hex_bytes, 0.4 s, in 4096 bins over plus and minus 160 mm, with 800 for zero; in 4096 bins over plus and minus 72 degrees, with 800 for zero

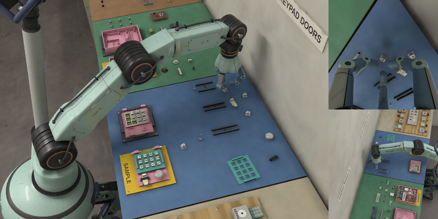R 180 900 930, 0 100 1, 44 1 -90, 22, tips 0 -19 133, 17 9 133, -17 10 132. Base. Camera 936, -5 74 67, 100 6 0

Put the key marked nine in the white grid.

802802863800800800D81800800800800800800800800800800800800
